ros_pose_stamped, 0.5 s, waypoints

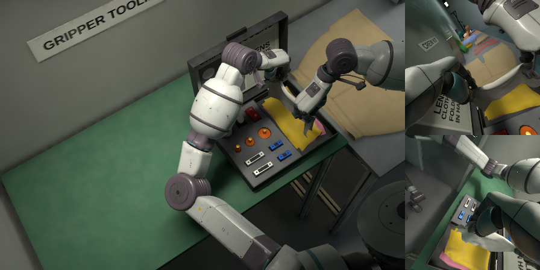R 640 7 201, 4 -11 -99, -27 96 -12, 0, tips 20 49 154, 30 64 155, 6 61 155. L 807 56 223, 5 -18 -98, -33 93 -19, 0, tips 21 -51 151, 31 -67 154, 6 -65 152. Base. Camera -41 510 1490, 48 -10 -87, -27 -96 -4
right_pose: {position: {x: 0.6397, y: 0.0069, z: 0.2009}, orientation: {x: -0.135, y: 0.989, z: -0.058, w: 0.013}}
right_gripper: {position: 0.0000}
right_thumb: {thumb_x: 0.0205, thumb_y: 0.0488, thumb_z: 0.1541}
right_index: {index_x: 0.0297, index_y: 0.0638, index_z: 0.1552}
right_middle: {middle_x: 0.0058, middle_y: 0.0615, middle_z: 0.1550}
left_pose: {position: {x: 0.8065, y: 0.0558, z: 0.2228}, orientation: {x: -0.167, y: 0.981, z: -0.095, w: 0.010}}
left_gripper: {position: 0.0000}
left_thumb: {thumb_x: 0.0213, thumb_y: -0.0515, thumb_z: 0.1510}
left_index: {index_x: 0.0309, index_y: -0.0668, index_z: 0.1537}
left_middle: {middle_x: 0.0064, middle_y: -0.0649, middle_z: 0.1519}
base: {forward: 0.0000, left: 0.0000, turn_left: 0.000}

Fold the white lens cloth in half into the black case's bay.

right_pose: {position: {x: 0.6620, y: -0.0617, z: 0.1859}, orientation: {x: -0.135, y: 0.988, z: -0.073, w: 0.013}}
right_thumb: {thumb_x: 0.0244, thumb_y: 0.0759, thumb_z: 0.1437}
right_index: {index_x: 0.0291, index_y: 0.0464, index_z: 0.1474}
right_middle: {middle_x: 0.0067, middle_y: 0.0529, middle_z: 0.1503}
left_pose: {position: {x: 0.8289, y: -0.0127, z: 0.2078}, orientation: {x: -0.166, y: 0.979, z: -0.116, w: 0.015}}
left_thumb: {thumb_x: 0.0235, thumb_y: -0.0674, thumb_z: 0.1449}
left_index: {index_x: 0.0290, index_y: -0.0548, index_z: 0.1483}
left_middle: {middle_x: 0.0061, middle_y: -0.0629, middle_z: 0.1508}
base: {forward: -0.0002, left: 0.0006, turn_left: 0.000}
